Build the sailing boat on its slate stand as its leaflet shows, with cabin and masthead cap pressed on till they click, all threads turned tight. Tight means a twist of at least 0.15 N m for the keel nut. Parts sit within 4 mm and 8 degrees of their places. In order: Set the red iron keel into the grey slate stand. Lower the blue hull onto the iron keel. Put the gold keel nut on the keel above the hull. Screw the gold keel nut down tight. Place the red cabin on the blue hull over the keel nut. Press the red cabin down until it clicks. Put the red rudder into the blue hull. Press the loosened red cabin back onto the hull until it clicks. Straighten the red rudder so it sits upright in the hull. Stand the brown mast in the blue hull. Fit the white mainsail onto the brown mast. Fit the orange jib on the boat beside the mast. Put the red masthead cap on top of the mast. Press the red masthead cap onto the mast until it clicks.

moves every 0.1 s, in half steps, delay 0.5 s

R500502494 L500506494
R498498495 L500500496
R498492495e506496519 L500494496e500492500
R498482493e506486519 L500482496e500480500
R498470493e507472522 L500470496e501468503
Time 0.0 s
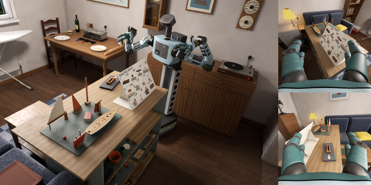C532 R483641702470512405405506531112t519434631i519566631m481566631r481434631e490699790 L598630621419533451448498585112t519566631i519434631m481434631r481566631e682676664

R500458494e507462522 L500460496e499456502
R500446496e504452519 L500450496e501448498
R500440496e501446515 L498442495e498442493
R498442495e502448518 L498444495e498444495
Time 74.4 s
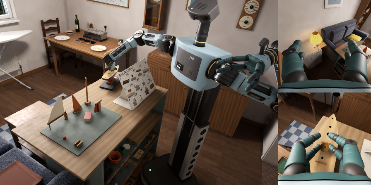C532 R458689646503565576600500496018t519483631i519517631m481518631r481482631e517609617 L591568399413533462459498591112t519566631i519434631m481434631r481566631e681613432

hold
Rr500514495
hold
hold
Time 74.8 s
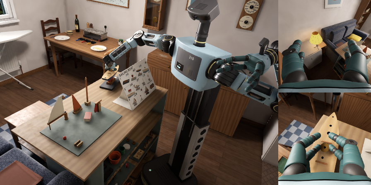C532 R458691646503565576600500496018t519483631i519517631m481518631r481483631e516609617 L591568399413533462459498591112t519566631i519434631m481434631r481566631e680613432

Rt500492499i500508500m500494496r500505496
Rm500496496r500504496
Rt500494500m500497497r500502497
Rm500498498r500501498
Rm500499499r500500499
Rm500500499r500500499
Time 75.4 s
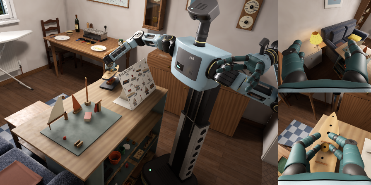C532 R458691646503565576600500496021t519481631i519518631m481518631r481482631e516609617 L591568399413533462459498591112t519566631i519434631m481434631r481566631e681613432

R501498496494498500500m500501500r500499500
R504498495478496500500m500502501r500498501
R505498493461492500500m500502501r500496502
R505498493446488501500m500504501r500495502
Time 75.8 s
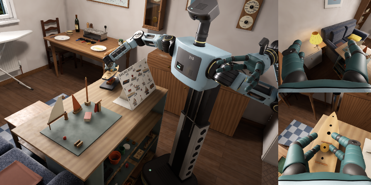C532 R458691646503565576600500496033t519475631i519525631m481519629r481481629e516609617 L591568399413533462459498591112t519566631i519434631m481434631r481566631e681613432

R505498491436484499500m500504501
R506500489430478497500
R505502487429472497500m500502501
R508504486428464492500
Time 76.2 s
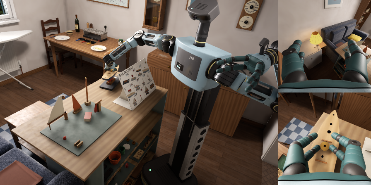C532 R458691645502572569600500498034t519475631i519525631m481521630r481479630e519608619 L591568398413533462459498591112t519566631i519434631m481434631r481566631e681613432

R507504488433458490500
R509504488442452489500
R509504493457442490500
R511502498475430493500
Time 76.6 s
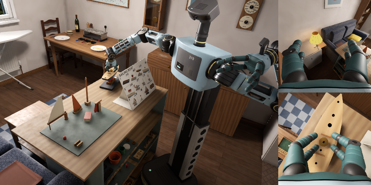C532 R459692642498592539600498509034t519475631i519525631m481524631r481476631e526603625 L591568399413533462459498591112t519566631i519434631m481434631r481566631e681613432

R513500505489412496500
R515498510496390499500
R516498515500372500500
R514498518500362500500
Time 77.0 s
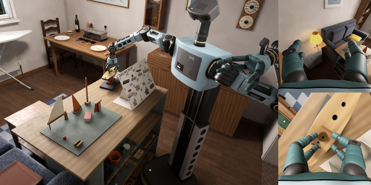C532 R460693640499600505594499535034t519475631i519525631m481525631r481475631e528603626 L591568399413533462459498591112t519566631i519434631m481434631r481566631e681613432

R509498521500360500500
R504498523500358500500
R500500523500358500500
R496500522502358501500
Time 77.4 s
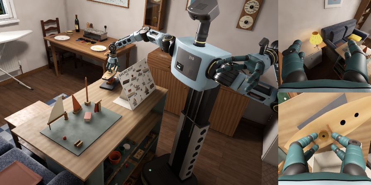C532 R462694641500600500561500579034t519475631i519525631m481525631r481475631e528603627 L591568399413533462459498591112t519566631i519434631m481434631r481566631e680613432

R493500519502362501500
R490498515500370500500
R491498512500396500500
R493498506500436500500
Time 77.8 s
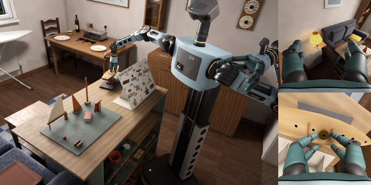C532 R463693644500600500496500600034t519475631i519525631m481525631r481475631e529602627 L591568399413533462459498591112t519566631i519434631m481434631r481566631e681613432

hold
hold
hold
hold
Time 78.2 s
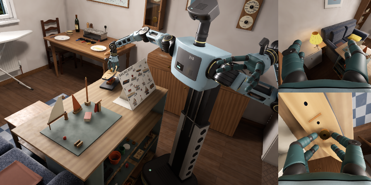C532 R462693647500600500428500569034t519475631i519525631m481525631r481475631e527603626 L591568399413533462459498591112t519566631i519434631m481434631r481566631e681613432

R501498498
R499498497t500505500i500495500m500495500r500505500
Rr500509500
Rt500505500i500495500m500495500r500505500
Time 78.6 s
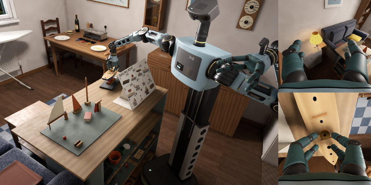C532 R461694648500600500416500554034t519475631i519525631m481525631r481475631e526604625 L591568399413533462459498591112t519566631i519434631m481434631r481566631e681613432

Rt500505500i500495500m500495500r500505500
Rt500503500i500495500m500495500r500503500
Rt500504498i500494498m500494498r500505498
R500500500t500513495i500481492m500483493r500517493
Rt500521490i500469484m500473485r500528485
R501498498500504500500t500522489i500467481m500474484r500526484
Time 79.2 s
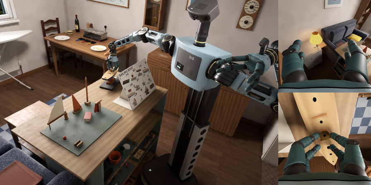C532 R461693648500600500416500554024t519480631i519520631m481520631r481482631e525604625 L591568399413533462459498591112t519566631i519434631m481434631r481566631e681613432

R506498496500528500500t500523490i500466482m500480488r500520488
R510498491500560500500t500520492i500469484m500483491r500517491
R514498486500596500500t500513495i500478490m500491496r500508496
R513498482500624500500t500509497i500483494m500497499r500503499
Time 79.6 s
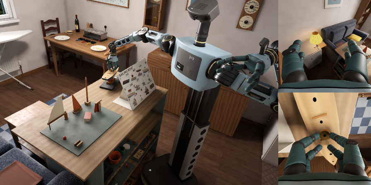C532 R461694648500600500416500554020t519482631i519518631m481508628r481493627e525604625 L591568399413533462459498591112t519566631i519434631m481434631r481566631e680613432

R511498476500640500500t500511497i500480492m500493497r500507497
R507498475500646500500t501514495i500476490m500489495r500510495
R501498475500648500500t501516494i500473488m500486493r500514493
R497498475500650500500t500518492i500472486m500485491r500515491
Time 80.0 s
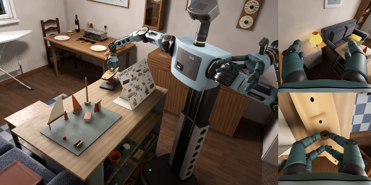C532 R461694647500600500427500569017t518484630i519518631m481506627r481495626e526604625 L591568399413533462459498591112t519566631i519434631m481434631r481566631e680613432

R491498478500650500500t500519492m500484491r500516491
R489500479499650502500
R483500483499650502500t500517493i500474487m500486492r500514492
R482498487499650502500t500516493i500475488m500487493r500513493
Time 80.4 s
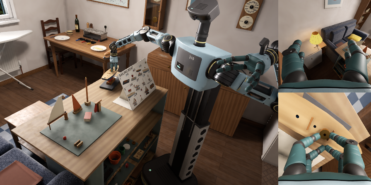C532 R463694644500600500496500600018t518483630i519517631m481506627r481495627e528602627 L591568399413533462459498591112t519566631i519434631m481434631r481566631e681613432

R479498492500650500500t500515494i500476489m500488494r500512494
R477500498500650500500i500477489r500511494
R476500502500650500500t501514494i500478489m500489494
R478500507500650500500
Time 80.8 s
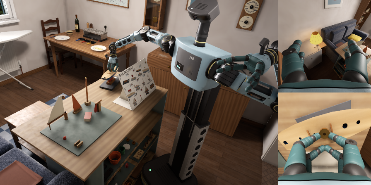C532 R461694640500600500572500570016t518484630i519516630m481506627r481495627e527603626 L591568398413533462459498591112t519566631i519434631m481434631r481566631e681613432

R481498512500650500500t501514495i500478490m500490495r500510495
R483500517500650500500
R488498521500650500500
R492500522502648501500
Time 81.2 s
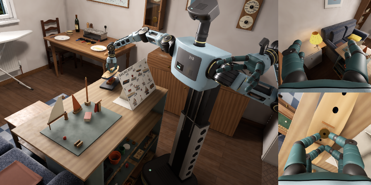C532 R458694639500600500600500493016t518484630i519516630m481506627r481495627e524605624 L591568399413533462459498591112t519566631i519434631m481434631r481566631e681613432

R498498523502648501500t500513495i500479491
R502498522502648501500i500480491m500491495r500509495e488502493
R508498524500650500500
R511498521499650502500
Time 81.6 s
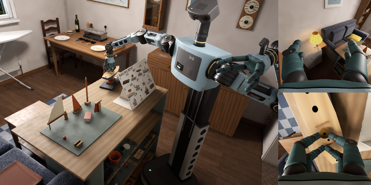C532 R454694641500600500560500420016t519484630i519516630m481506627r481495627e521608621 L591568399413533462459498591112t519566631i519434631m481434631r481566631e681613432

R518498520500650500500
R520498516500648500500
R522498510500642500500
R520498503500628500500
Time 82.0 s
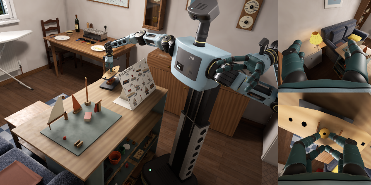C532 R453694645500600500481500402016t519484630i519516630m481506627r481495627e519608620 L591568399413533462459498591112t519566631i519434631m481434631r481566631e681613432

R514498497500588500500
R508498495500548500500
hold
hold
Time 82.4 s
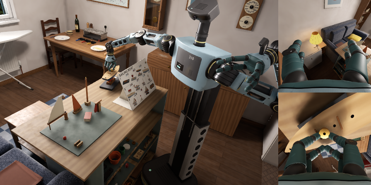C532 R456694648500600500414500449016t519484630i519516630m481506627r481495627e520608621 L591568399413533462459498591112t519566631i519434631m481434631r481566631e680613432

hold
hold
Rt500507498i500489496m500495498r500505498
Rt500499500i500499500m500499500r500499500
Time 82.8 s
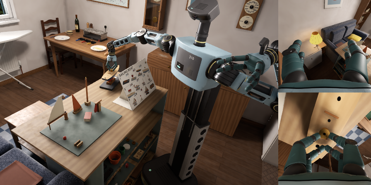C532 R458694649500600500400500494016t519484630i519516630m481506627r481495627e522606622 L591568399413533462459498591112t519566631i519434631m481434631r481566631e681613432

Rt500498500i500502500m500502500r500498500
Rt500496500i500504500m500504500r500496500
R500500496t500493500i500508500m500511501r500488501
Rt500493500i500509500m500513503r500486503
Rt500496500i500506500m500512503r500487503
Rt500499500i500502500m500508502
R500498500500484500500t500501500i500499500m500505501r500495501
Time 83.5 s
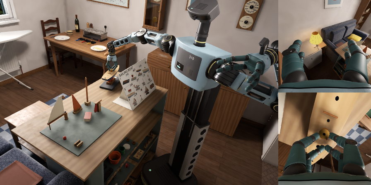C532 R458694649500600500400500496021t518481631i519518631m481508628r481493627e522606622 L591568399413533462459498591112t519566631i519434631m481434631r481566631e681613432

R494498498500456500500
R489500496500422500500
R484500492502388501500m500501500r500498500
R483498489502368501500m500501500
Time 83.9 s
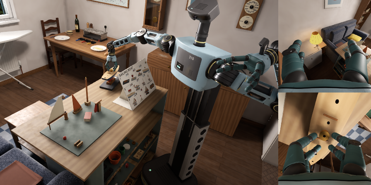C532 R458694648500600500400500495036t518474631i519526631m481519630r481481630e522607622 L591568399414533462459498591112t519566631i519434631m481434631r481566631e681613432

R484498485500356500500
R488498481500352500500
R493498478500350500500
R496498477500350500500
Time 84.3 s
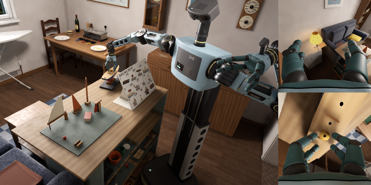C532 R457694648500600500405500469034t518475631i519525631m481524631r481476631e521608621 L591568399413533462459498591112t519566631i519434631m481434631r481566631e681613432

R500498477500352500500
R507498477500352500500
R510500478500352500500
R514500480500350500500
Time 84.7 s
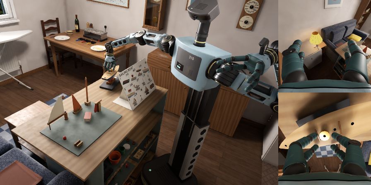C532 R454694646500600500457500410034t518475631i519525631m481525631r481475631e520608620 L591568399413533462459498591112t519566631i519434631m481434631r481566631e681613432

R519498484500350500500
R522498487500350500500
R524498492500352500500
R525498497500352500500
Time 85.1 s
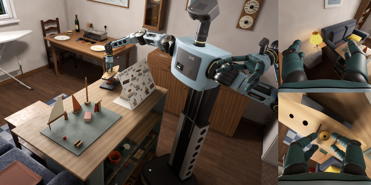C532 R454694642500600500538500408034t518475631i519525631m481525631r481475631e521607621 L591568399413533462459498591112t519566631i519434631m481434631r481566631e681613432

R525498501500352500500
R524498505500350500500
R522498510500350500500
R518500513500350500500
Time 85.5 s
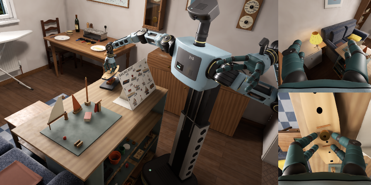C532 R457694639500600500595500467034t518475631i519525631m481525631r481475631e524605624 L591568399413533462459498591112t519566631i519434631m481434631r481566631e681613432

R516500519500352500500
R511498521500352500500
R506498524500350500500
R502498522500350500500
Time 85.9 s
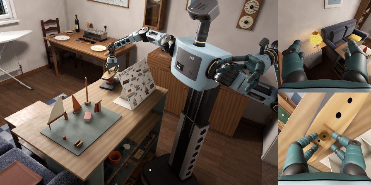C532 R460694640500600500587500549034t518475631i519525631m481525631r481475631e527602626 L591568399413533462459498591112t519566631i519434631m481434631r481566631e681613432

R497500520500350500500
R493498519500356500500
R489498517500362500500
R491498514500390500500
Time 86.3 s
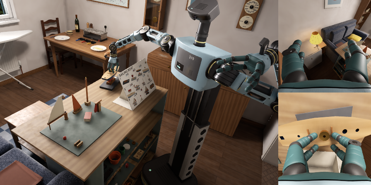C532 R462694642500600500532500595034t518475631i519525631m481525631r481475631e528602626 L591568399413533462459498591112t519566631i519434631m481434631r481566631e681613432

R493500506500432500500
hold
R500500500502490501500
hold
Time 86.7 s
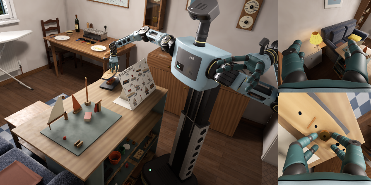C532 R462694646500600499443500582034t518475631i519525631m481525631r481475631e526603625 L591568399413533462459498591112t519566631i519434631m481434631r481566631e681613432

R503498499
hold
hold
hold
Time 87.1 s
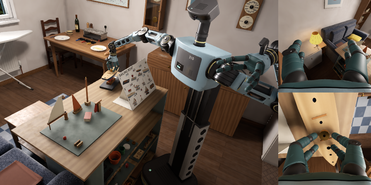C532 R460694648500600499416501554034t518475631i519525631m481525631r481475631e525605624 L591568399413533462459498591112t519566631i519434631m481434631r481566631e681613432

Rt500506500i500495500m500495500r500505500
Rt500502500i500497500m500497500r500502500
Rt500509497i500486496m500486496r500514496
Rt500505500i500496500m500496500r500504500
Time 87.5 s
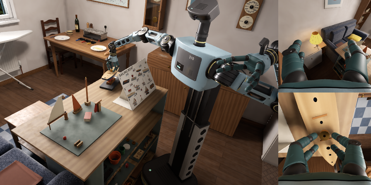C532 R461694647500600500415500553034t518475631i519525631m481525631r481475631e525604625 L591568399413533462459498591112t519566631i519434631m481434631r481566631e681613432

Ri500502501m500497501r500503501
Rt500497501m500499502r500501502
Rt500501500i500499500m500500501r500501501
Rt500510496i500484495m500488495r500512495
Rt500520492i500472487m500475487r500524487
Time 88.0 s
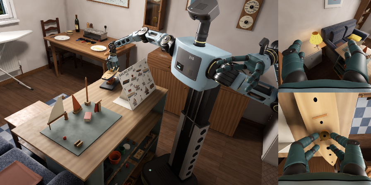C532 R461694648500600500415500553022t518480630i519519630m481517629r481482629e525604625 L591568399413533462459498591112t519566631i519434631m481434631r481566631e681613432

Rt500523489i500466482m500470482r500529483
R503498499500506500500m500479487r500520488
R508496497500530500500t500517493i500474488m500487493r500513494
R511496493500560500500t500510497i500483494m500496499r500504499
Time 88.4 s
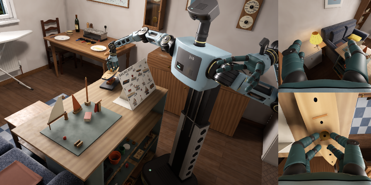C532 R461694647500600500415500553024t518481631i519520631m481516631r481484631e525604625 L591568399413533462459498591112t519566631i519434631m481434631r481566631e681613432

R515498489500598500500i500484494m500497499r500503499
R515498484500626500500t500510497
R512498479500642500500t500513495i500480492m500492496r500508496
R509498476500650500500t500515494i500477490m500489494r500511495
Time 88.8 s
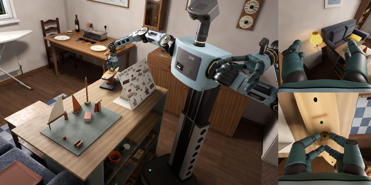C532 R461694647500600500416500555018t518484630i519518630m481505626r481494626e525604625 L591568399413533462459498591112t519566631i519434631m481434631r481566631e681613432

R503498475500652500500t500517493i500474488m500486492r500514493
R497498473500652500500t500519492i500471486m500484491r500516491
R492498476500652500500t500521490i500468483m500481488r500519488
R489498479500652500500t500522490i500467482m500480487r500520488
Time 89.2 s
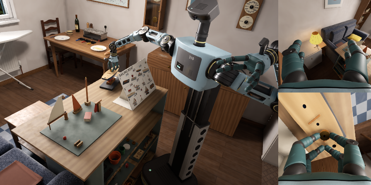C532 R462694646500600500457500590020t518483630i519518631m481506627r481493627e527602626 L591568399413533462459498591112t519566631i519434631m481434631r481566631e681613432

R484498481499652502500
R480498486499652502500
R478498492499652502500
R475498497500652500500
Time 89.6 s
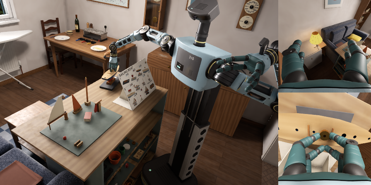C532 R463694642501600500539500592018t518483630i519518630m481505627r481494627e527601626 L591568399413533462459498591112t519566631i519434631m481434631r481566631e681613432

R476498502500652500500
R478498507500652500500
R481498512500652500500
R483498517500652500500
